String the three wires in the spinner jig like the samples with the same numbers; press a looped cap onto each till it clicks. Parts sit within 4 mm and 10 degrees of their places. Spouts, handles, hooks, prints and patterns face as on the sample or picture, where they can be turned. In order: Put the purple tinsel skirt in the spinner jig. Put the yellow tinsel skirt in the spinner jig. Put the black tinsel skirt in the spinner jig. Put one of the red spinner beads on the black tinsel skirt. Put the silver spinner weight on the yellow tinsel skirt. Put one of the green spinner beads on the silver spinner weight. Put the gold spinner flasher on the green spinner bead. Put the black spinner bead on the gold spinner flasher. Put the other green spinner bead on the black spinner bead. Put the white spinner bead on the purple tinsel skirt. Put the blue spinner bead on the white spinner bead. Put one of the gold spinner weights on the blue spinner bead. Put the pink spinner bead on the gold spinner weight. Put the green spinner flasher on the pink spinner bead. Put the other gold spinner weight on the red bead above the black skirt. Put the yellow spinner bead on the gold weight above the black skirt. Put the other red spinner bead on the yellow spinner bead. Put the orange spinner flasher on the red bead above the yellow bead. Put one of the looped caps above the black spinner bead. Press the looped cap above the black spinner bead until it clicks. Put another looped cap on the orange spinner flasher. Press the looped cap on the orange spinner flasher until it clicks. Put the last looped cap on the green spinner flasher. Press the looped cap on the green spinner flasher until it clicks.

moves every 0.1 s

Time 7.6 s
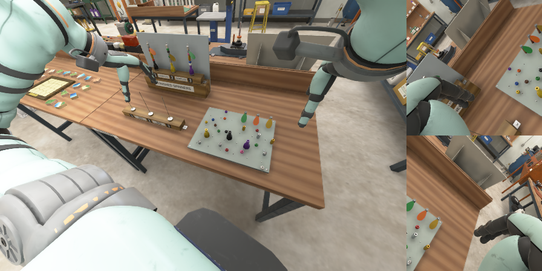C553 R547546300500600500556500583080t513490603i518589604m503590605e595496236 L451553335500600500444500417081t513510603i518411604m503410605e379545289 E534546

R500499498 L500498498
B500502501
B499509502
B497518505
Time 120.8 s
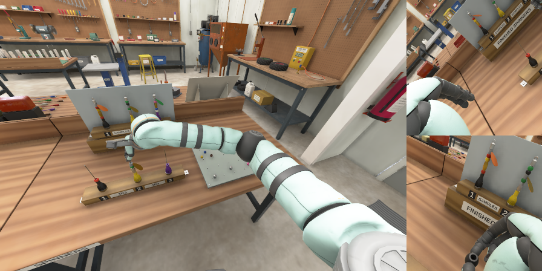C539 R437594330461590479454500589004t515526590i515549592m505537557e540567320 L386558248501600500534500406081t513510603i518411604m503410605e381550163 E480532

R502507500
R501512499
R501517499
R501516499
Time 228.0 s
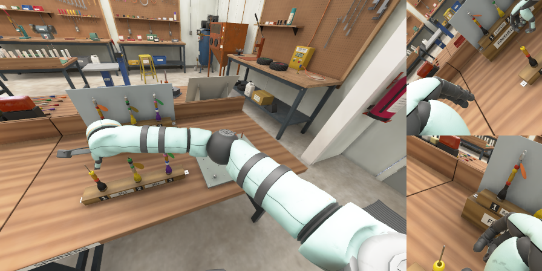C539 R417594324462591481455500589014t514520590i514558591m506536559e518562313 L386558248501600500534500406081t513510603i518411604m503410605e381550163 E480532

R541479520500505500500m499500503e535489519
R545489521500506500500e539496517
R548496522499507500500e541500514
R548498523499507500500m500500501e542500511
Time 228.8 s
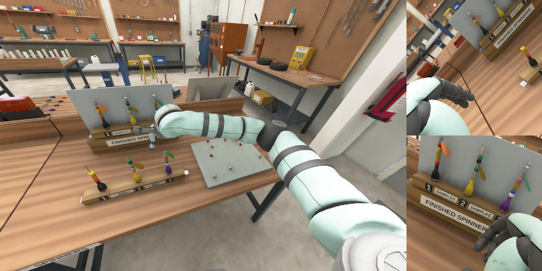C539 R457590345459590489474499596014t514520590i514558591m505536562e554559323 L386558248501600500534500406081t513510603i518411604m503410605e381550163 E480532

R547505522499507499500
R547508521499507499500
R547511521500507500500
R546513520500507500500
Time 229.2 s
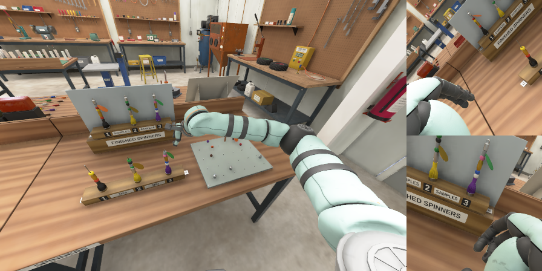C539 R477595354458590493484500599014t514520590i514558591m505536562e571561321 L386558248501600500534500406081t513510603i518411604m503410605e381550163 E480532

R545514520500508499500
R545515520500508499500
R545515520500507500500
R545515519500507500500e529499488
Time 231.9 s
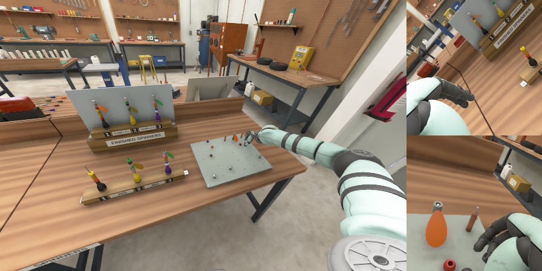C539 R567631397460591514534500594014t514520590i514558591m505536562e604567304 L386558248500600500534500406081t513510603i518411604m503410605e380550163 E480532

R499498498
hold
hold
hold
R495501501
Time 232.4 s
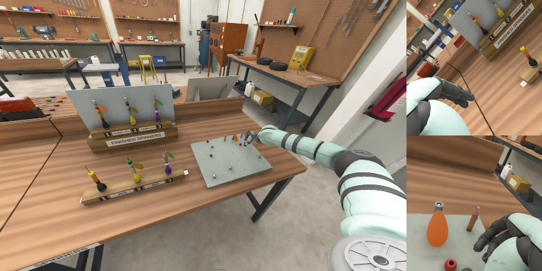C539 R567631397460591514534500594014t514520590i514558591m505536562e605567304 L386558248500600500534500406081t513510603i518411604m503410605e380550163 E480532

R491504503
R490509503
R491513503
R494512501
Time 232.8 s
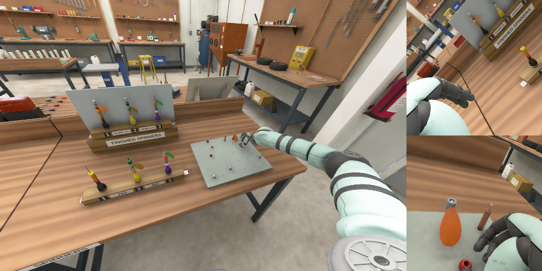C539 R563635398460591514534500594014t514520590i514558591m505536562e601571306 L386558248500600500534500406081t513510603i518411604m503410605e380550163 E480532

R498509499
R501504499
hold
hold
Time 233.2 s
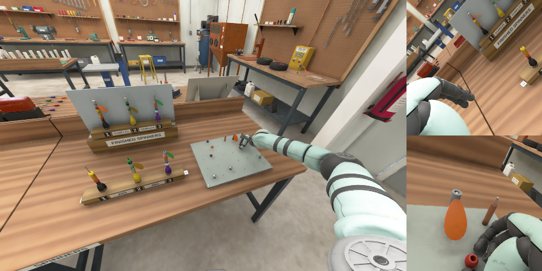C539 R563638399460591514534500594014t514520590i514558591m505536562e600573306 L386558248500600500534500406081t513510603i518411604m503410605e380550163 E480532

hold
Rt501505500i501495500
hold
hold
Ri500495500
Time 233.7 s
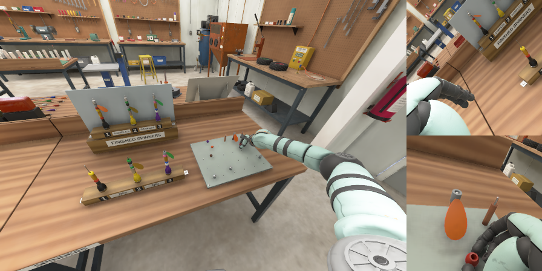C539 R563638398460591514534500594007t515525590i515553591m505536562e600573306 L386558248500600500534500406081t513510603i518411604m503410605e380550163 E480532

Rt500502500
Rt500502500i500495500
Rt500499500i500499500
Rt500500499i500498499m500500499
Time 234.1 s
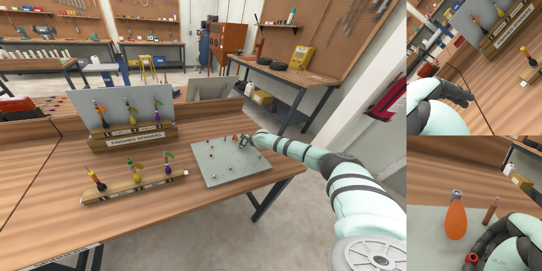C539 R563638398460591514534500594005t515525591i515550592m505536562e600573306 L386558248500600500534500406081t513510603i518411604m503410605e380550163 E480532

Rt500501499m500500497
Rt500503499i500497499
Rm500500497
Rt500503499m500500497
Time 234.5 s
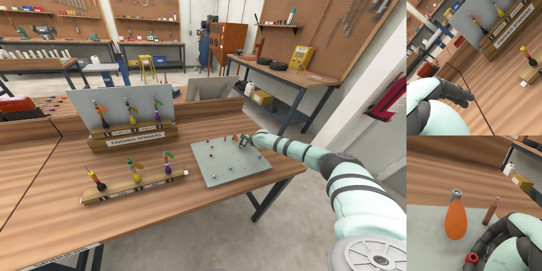C539 R563638398460591514534500594004t515526590i515549592m505537559e600573306 L386558248500600500534500406081t513510603i518411604m503410605e380550163 E480532

Ri500497499
Rm500500498
hold
R500495499
R500489499
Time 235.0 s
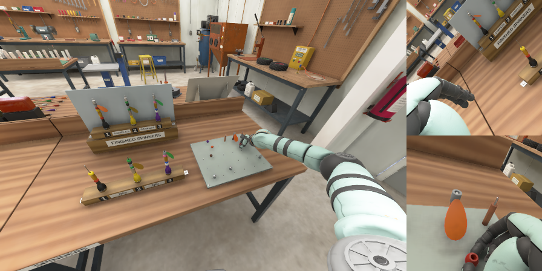C539 R563638398460591514534500594004t515526590i515549592m505537556e600572306 L386558248500600500534500406081t513510603i518411604m503410605e380550163 E480532

R500480499
R499470498
R491465494500499500500
R478465488500497500500
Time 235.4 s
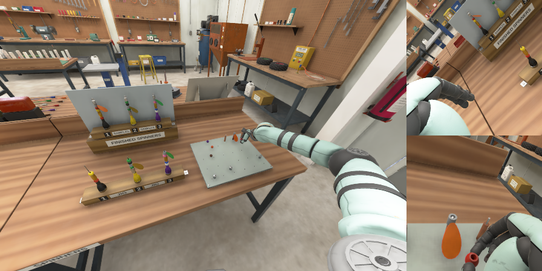C539 R561626397460591514534500594004t515526590i515549592m505537556e603567305 L386558248500600500534500406081t513510603i518411604m503410605e380550163 E480532

R467469483500494500500e503484501
R460476480500493500500e500488502
R457480478500493500500e497493504
R456481477500493501500
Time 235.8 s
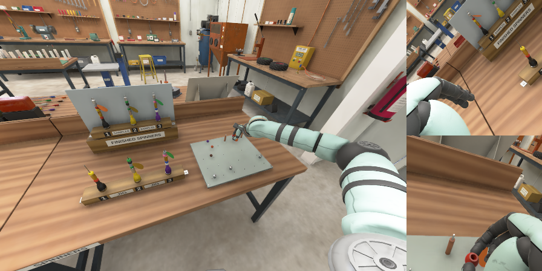C540 R544615389460591511525500597004t515526590i515549592m505537556e604561306 L386558248500600500534500406081t513510603i518411604m503410605e380550163 E480532

R456481477500493501500
R457481477499493500500
R457481477499493500500
R457480478500493501500
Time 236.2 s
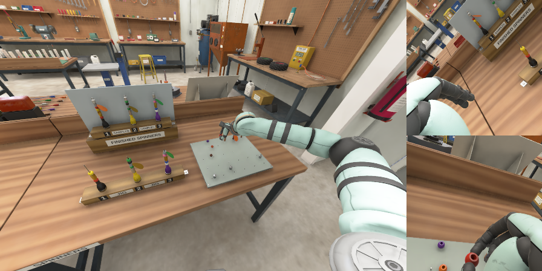C540 R525607379459591506515500599004t515526590i515549592m505537556e600560309 L386558248500600500534500406081t513510603i518411604m503410605e380550163 E480532

R456481478500492501500
R457481478500492500500
R457481477500493500500e478495513
R457481477499493501500
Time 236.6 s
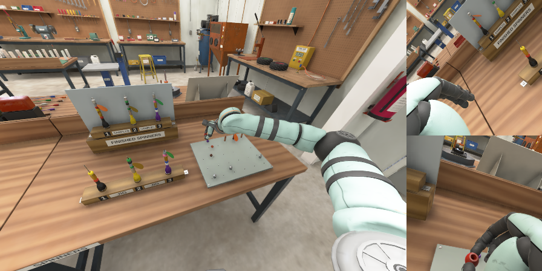C540 R505599369458591502504499600004t515526590i515549592m505537556e591559314 L386558248500600500534500406081t513510603i518411604m503410605e381550163 E480532

R457481477499493501500
R457481478500493500500
R457481478500493500500
R457483478500493500500
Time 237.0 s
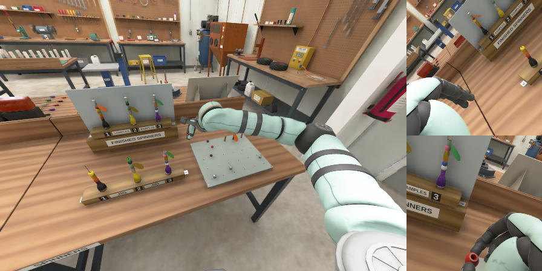C539 R486592359458591497493500600004t515526590i515549592m505537556e579557320 L386558248500600500534500406081t513510603i518411604m503410605e381550163 E480532

R457486477500493501500
R456490476500493501500
R455494476500493500500
R455497477500493500500
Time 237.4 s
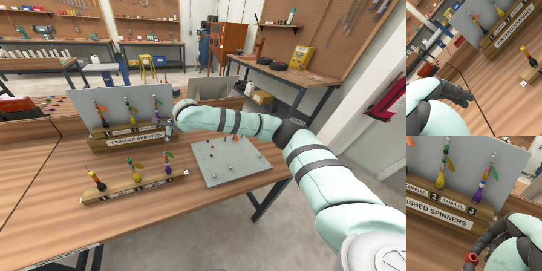C539 R465588349459591492483500598004t515526590i515549592m505537556e562557323 L386558248500600500534500406081t513510603i518411604m503410605e381550163 E480532

R455499476500493501500
R456500476500493501500
R456500476500493501500
R455500476501493501500
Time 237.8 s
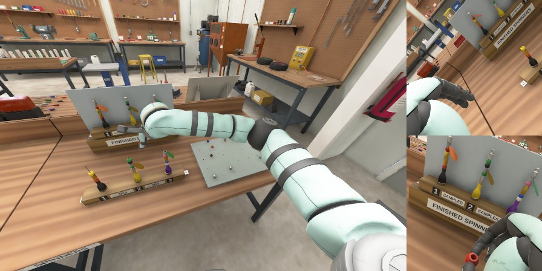C539 R445588339459591487472501596004t515526590i515549592m505537556e544558323 L386558248500600500534500406081t513510603i518411604m503410605e381550163 E480532

R455500477501493501500
R455500476500493501500e458498488
R456500477500493501500
R457499477500494501500
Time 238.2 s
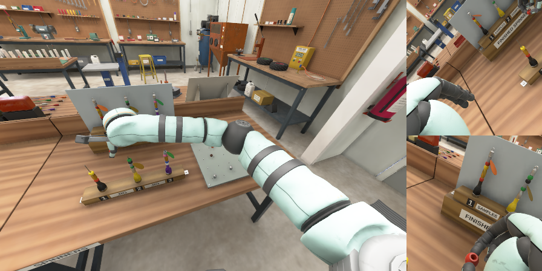C539 R424589328461591483462500592004t515526590i515549592m505537556e525557317 L386558248500600500534500406081t513510603i518411604m503410605e381550163 E480532

R461500479500494501500
R467502482501495501500
R476505487501496501500
R486506493500497501500
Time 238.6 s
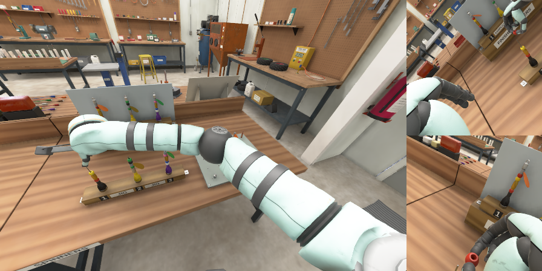C539 R409591320462591481455500589004t515526590i515549592m505537556e512558309 L386558248500600500534500406081t513510603i518411604m503410605e381550163 E480532

R494504497
Rt501503500i501496498m500501499
R502499499
hold
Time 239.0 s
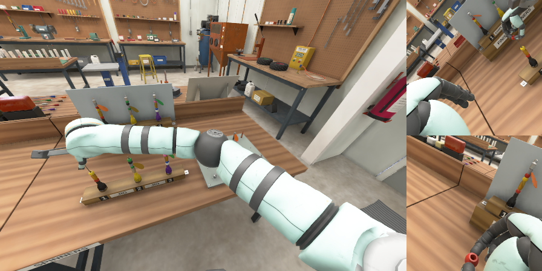C539 R407592319462590480454500589004t515526591i515549591m505537556e510559308 L386558248500600500534500406081t513510603i518411604m503410605e381550163 E480532

hold
hold
hold
R503498500
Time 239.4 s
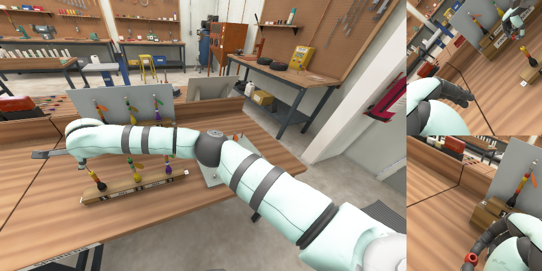C539 R407592320462590480454500589005t515526591i516549591m505538555e510559308 L386558248501600500534500406081t513510603i518411604m503410605e381550163 E480532

hold
hold
hold
R502501499
R502504499
